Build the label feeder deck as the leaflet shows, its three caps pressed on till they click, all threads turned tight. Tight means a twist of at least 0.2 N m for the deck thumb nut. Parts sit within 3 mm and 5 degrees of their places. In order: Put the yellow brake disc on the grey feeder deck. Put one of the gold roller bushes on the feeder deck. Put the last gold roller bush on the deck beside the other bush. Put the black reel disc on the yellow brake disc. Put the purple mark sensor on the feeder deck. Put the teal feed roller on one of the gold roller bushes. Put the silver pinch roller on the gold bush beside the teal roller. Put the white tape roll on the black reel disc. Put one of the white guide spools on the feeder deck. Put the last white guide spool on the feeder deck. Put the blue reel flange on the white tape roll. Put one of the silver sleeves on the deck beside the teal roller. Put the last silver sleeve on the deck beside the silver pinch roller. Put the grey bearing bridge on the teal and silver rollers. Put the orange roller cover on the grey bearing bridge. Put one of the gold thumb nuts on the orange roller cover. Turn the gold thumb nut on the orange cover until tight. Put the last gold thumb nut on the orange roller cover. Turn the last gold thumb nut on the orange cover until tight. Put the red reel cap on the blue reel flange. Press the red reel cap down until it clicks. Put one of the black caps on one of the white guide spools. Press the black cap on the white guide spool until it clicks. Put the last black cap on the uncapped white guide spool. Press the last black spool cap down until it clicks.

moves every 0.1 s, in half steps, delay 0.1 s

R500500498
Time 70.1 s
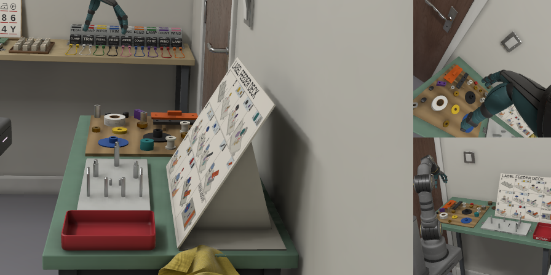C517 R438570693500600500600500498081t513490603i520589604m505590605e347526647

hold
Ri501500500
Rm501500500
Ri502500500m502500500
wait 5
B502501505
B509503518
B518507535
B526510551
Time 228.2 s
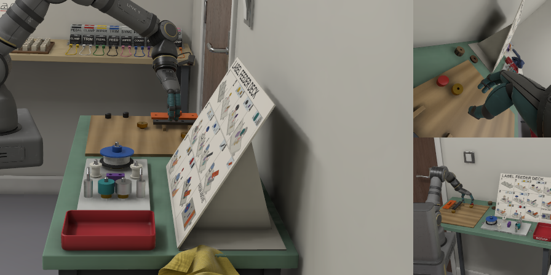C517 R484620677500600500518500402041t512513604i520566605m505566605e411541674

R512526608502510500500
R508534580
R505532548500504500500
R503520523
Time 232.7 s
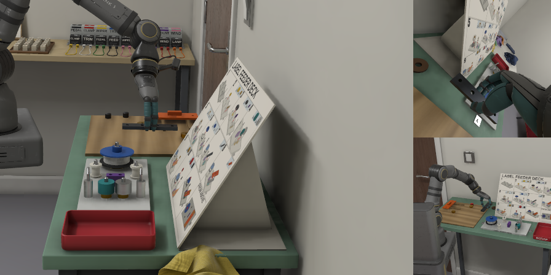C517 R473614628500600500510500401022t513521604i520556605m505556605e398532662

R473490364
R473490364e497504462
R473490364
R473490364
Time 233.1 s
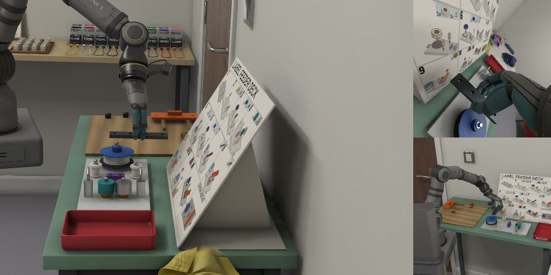C517 R469613608500600501510501401022t513521604i520556605m505556605e396532657

R474492366
R474492368
R474498375
R477504388498502500500
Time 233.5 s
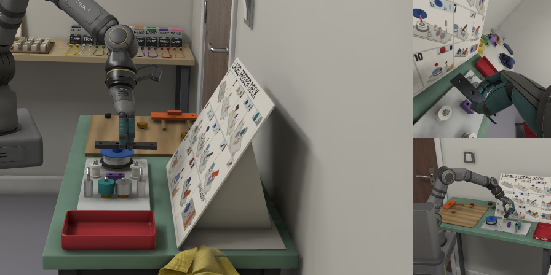C517 R464612585500600501510501401022t513521604i520556605m505556605e398534650

R483516414
R489526442
R495522470
hold
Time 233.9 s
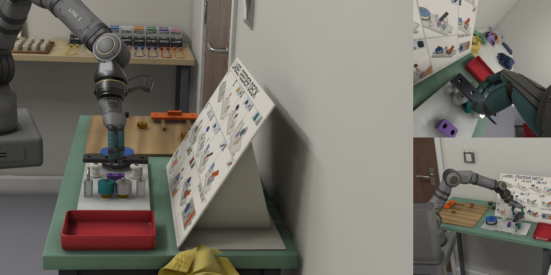C517 R461614568500600500509500400022t513521604i520556605m505556605e401538643

hold
R500500502
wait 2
R502500499
R503502497
R503506497
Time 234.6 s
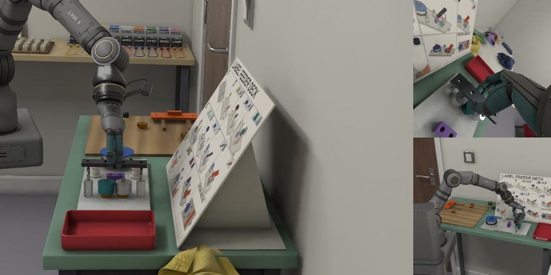C517 R460615568500600500510500400022t513521604i520556605m505556605e401538642

R500510500t500510498m500496499
R500518500
R500526502
R502534500
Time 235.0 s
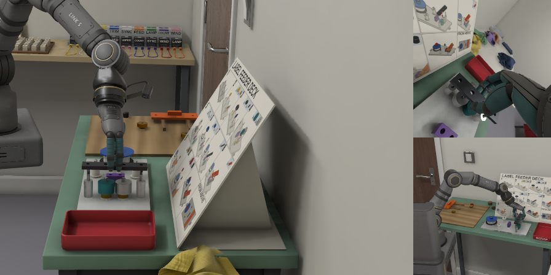C517 R461617567500600500510500400022t512521604i520556605m505556605e402539642

R500540500
R502530500
hold
hold
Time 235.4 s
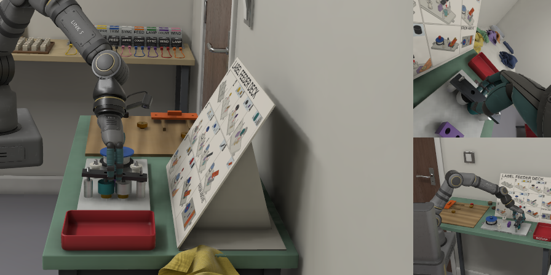C517 R461623567500600500510500400022t512521605i520556605m505556605e404541641

hold
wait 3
R500500502
hold
hold
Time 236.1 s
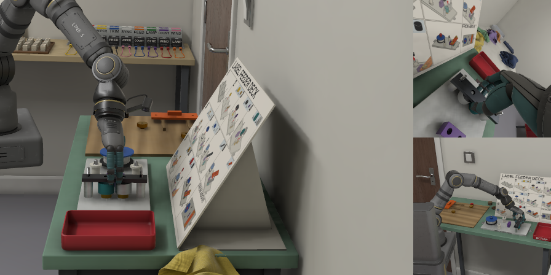C517 R461624567500600500510500400022t512521605i520556605m505556605e404541641

hold
Rt500505499i499498499m500498499
Rt500499500i500499500m500499500
Ri500501500m500501500
Rt500498500i500502500m500502500
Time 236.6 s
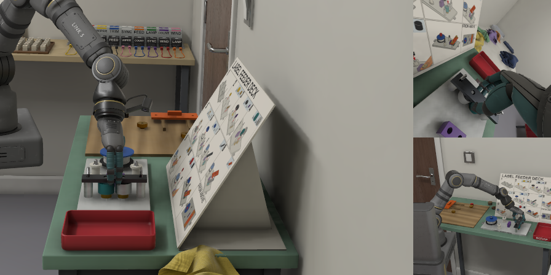C517 R461624567500600500510500400024t512520605i520556605m505556605e404541641

Rt500498500i500503500m500503500
Rt500497500i500503500m500503500
R502498500i500504500m500504500
hold
hold
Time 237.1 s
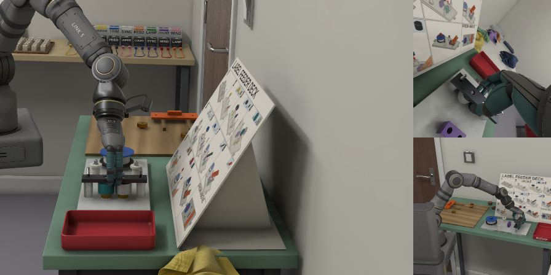C517 R461624567500600500510500400030t512517605i520560605m505560605e404541641

Rt501500500
R500486502
R500464502
R502442511
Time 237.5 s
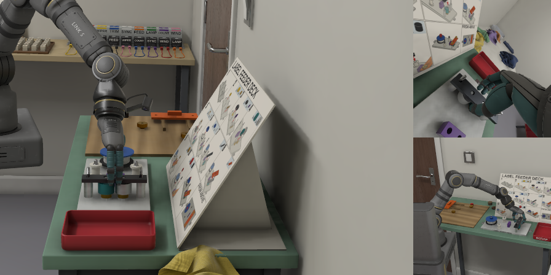C517 R461623567500600500510500400033t512517605i520562605m505562605e404541641

R504428526
R510434554e468472530
R516454588
R520478616
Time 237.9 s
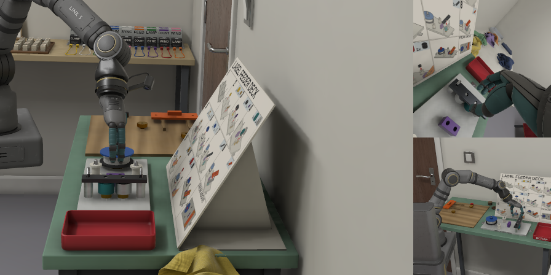C517 R461612573500600500510500400033t513517605i520562605m505562605e400537644

R524496633
R524504641
R524508643
R524508643
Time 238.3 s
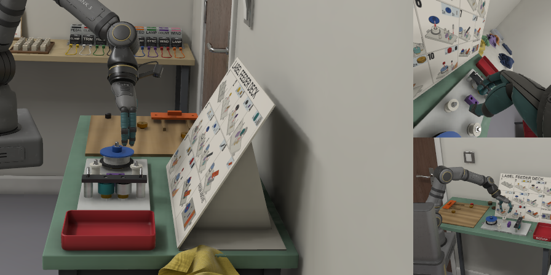C517 R465611594500600499510499400033t513517605i520562605m505562605e396533653

R524508641502498500500
R524508641
R526508642
R526508642
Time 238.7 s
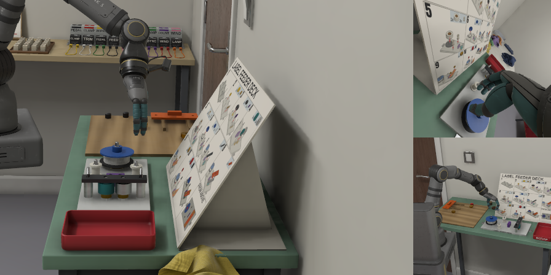C517 R468612615500600500510500401033t513517605i520562605m505562605e394531659

R526508642
R524508641
R524508641
R524508643e533516524
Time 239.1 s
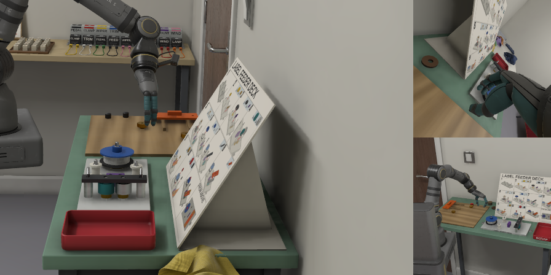C517 R473614642500600500510500401033t513517605i520562605m505562605e396532664

R524510641
R524510641
R524508641
R524508641
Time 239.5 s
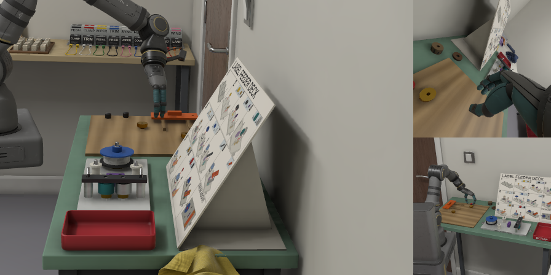C517 R477615666500600500510500401033t513517605i520562605m505562605e403535669

R524508641
R524508641
R524508641
R523512637500498500500
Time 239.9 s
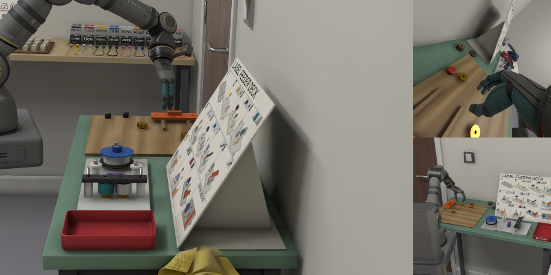C517 R481616690500600500510500401033t513517605i520562605m505562605e411541677

R521516626
R518522607
R512528579
R509528549
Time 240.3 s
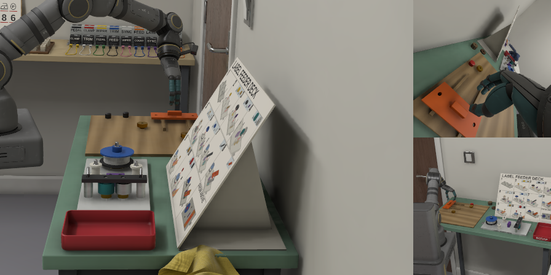C517 R484619709500600499511499401033t513517605i520562605m505562605e418553689

R505518524
hold
hold
hold
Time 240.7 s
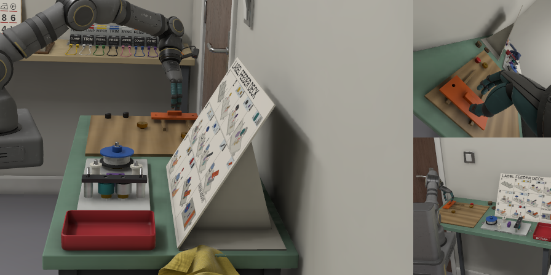C517 R485622716500600500511500401033t513517605i520562605m505562605e420559693

R500508498t500504500i500497500m500497500
R500516498t500506500i500495500m500495500
R500522498m500495500
R500522498t500505500i500495500m500495500
R500520498t500505500i500495500m500495500
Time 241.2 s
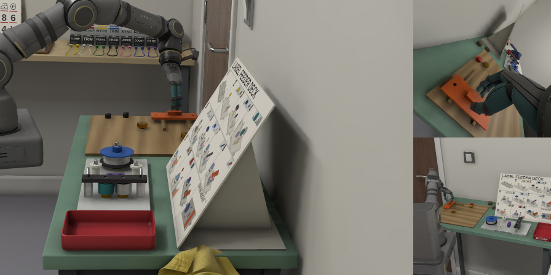C517 R485624716500600500511500401024t513521605i520558605m505558605e420559693

R500516498i500495500m500495500
R500512500t500505500i500495500m500494500
R500508500t500505500i500495500m500494500
Rt500505500i500495500m500494500
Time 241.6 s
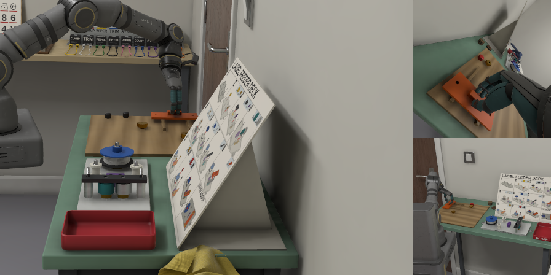C517 R485627716500600500511500401015t513526605i520553605m505553606e420560694

Rt500503499i499499500m500499499
Rt501508497i499498499m500498498
Rt501512496i499496498m500496497
R500502498t501512496
Ri499494498m500494498
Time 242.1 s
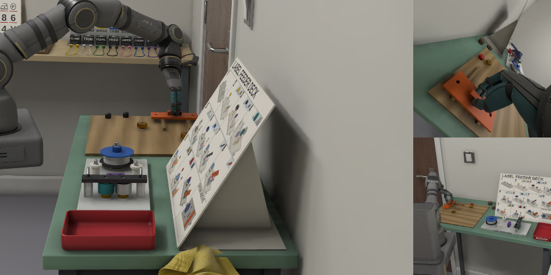C517 R485628716500600500511500401010t513528604i520551605m505550605e421560694

hold
R501498496
R500480492e499488485
R497462479
R491450451
R487452417
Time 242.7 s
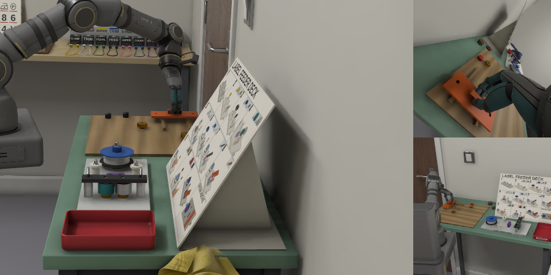C517 R485626715500600500511500401010t513528604i520550605m506550606e420559692

R483464389
R480474374
R478482367
R476484365
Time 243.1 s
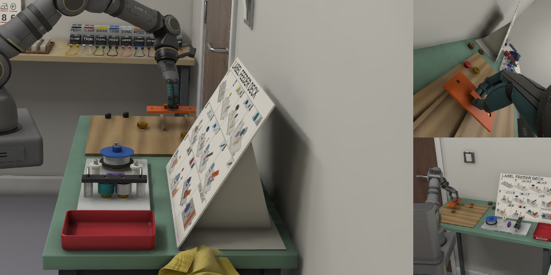C517 R482619699500600500511500401010t513528604i520550605m506550606e415547683

R477486363
R477486363
R477486363
R477486363
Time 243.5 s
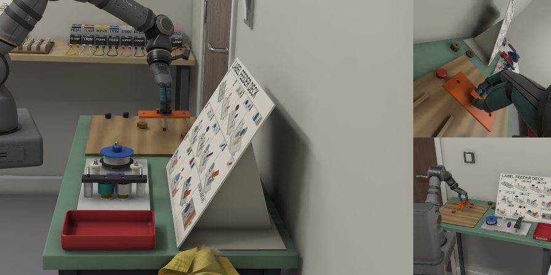C517 R479617679500600500511500401010t513528604i520550605m506550606e407538673

R477488363500502500500
R477488363
R478488365
R478486365
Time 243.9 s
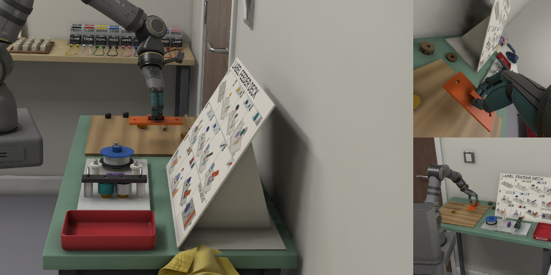C517 R474615653500600500511500401010t513528604i520550605m506550606e400533667

R476486365
R477486363
R477486363
R479488363
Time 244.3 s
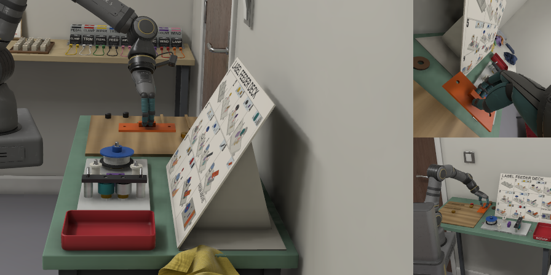C517 R471613631500600500510500401010t513528604i520550605m506550606e395531662

R478488365
R478488365e501506463
R476486365
R477486363
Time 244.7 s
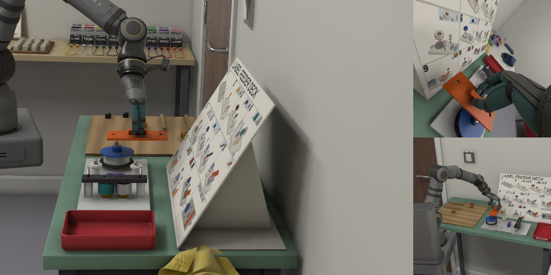C517 R467611608500600500510500401010t513528604i520550605m506550606e394531658

R478488365
R480490368
R480496376
R481504389
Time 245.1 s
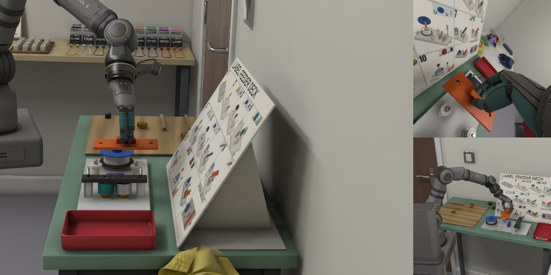C517 R463609585500600501510501401010t513528604i520550605m506550606e396533650

R485520416
R490530446
R496526474500502500500
hold
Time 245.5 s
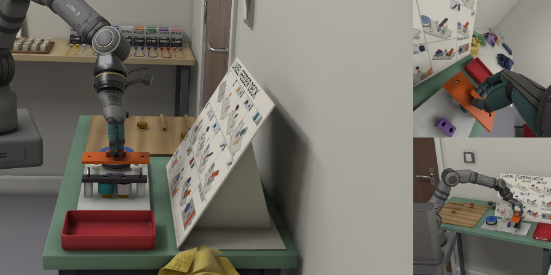C517 R461611569500600501510501401010t513528604i520550605m506550606e400537643

hold
R500500500498500500500
hold
hold
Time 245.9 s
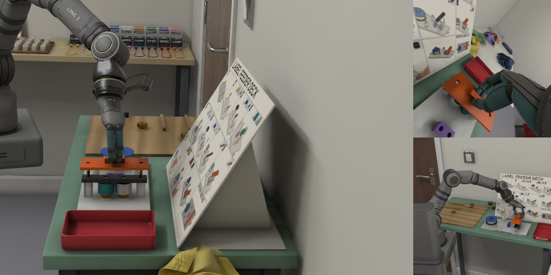C517 R460613568500600501510501400010t513528604i520550605m506550606e400538642

hold
R502500500500498500500
R502500499
R500504498
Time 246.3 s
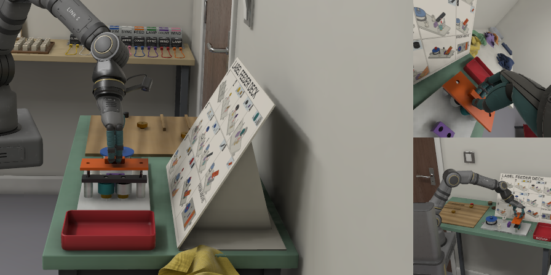C517 R460613568500600500510500401010t513528604i520550605m506550606e400538642

R500508498
R500514500
R501520502
R501526502i500495499m499493497
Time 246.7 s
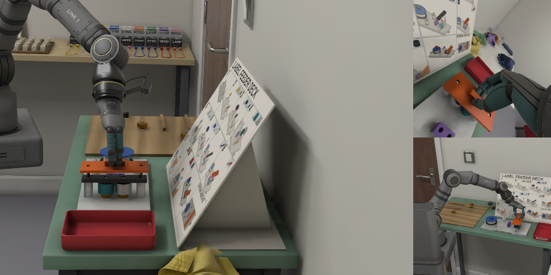C517 R460615567500600500511500401010t513528604i520550605m506550606e401538642

R501528502
R500520500
hold
hold
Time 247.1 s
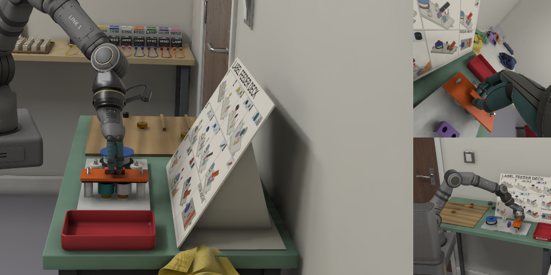C517 R460619567500600500511500401010t513528604i521550606m505550606e402539642

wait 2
Rt500508498i499497499m499495498
Rt500503499i500499499m500498499
Rt500499500i500501500m500501500
Rt500499500i500501500
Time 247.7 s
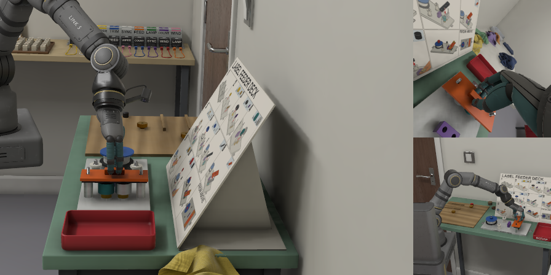C517 R460619567500600500511500401010t513528605i521551606m505550605e402539642

R502500500t500499500i500502500m500502500
Rt500498500i500503500m500503500
Rt500494500i500507500m500506500
Rt500489500i500511500m500511500
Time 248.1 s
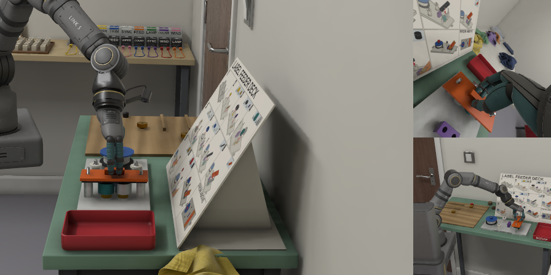C517 R460619567500600500511500401016t513525605i521553606m505553606e402539642

Rt500488500i499512500m500513500
hold
hold
hold
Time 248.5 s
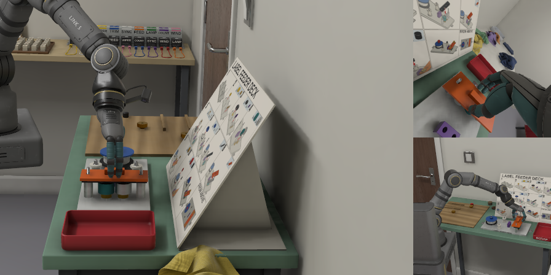C517 R460619567500600500511500401040t513514605i520566606m505566606e402539642

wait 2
R501496502
R501478502
R504458509500498500500
R510452535500496500500
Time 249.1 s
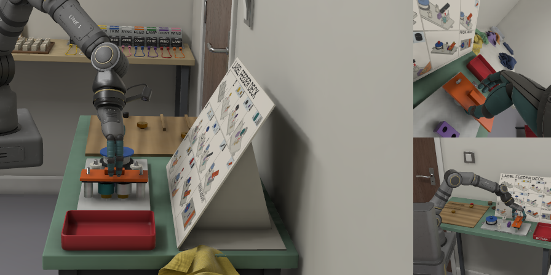C517 R461617568500600500511500401042t513512605i520566606m505567606e402539642

R521458567500494500500
R532478598500492500500
R538496616500490502500
R540508625501488502500e489484537
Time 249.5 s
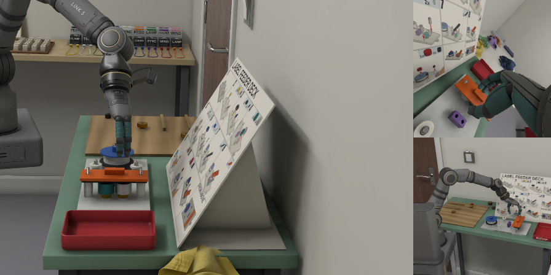C517 R463611576501600500514500401042t513512605i520566606m505567606e399536647

R540514627501488502500
R541516629502488500500
R541516629500488500500
R543516629500488500500
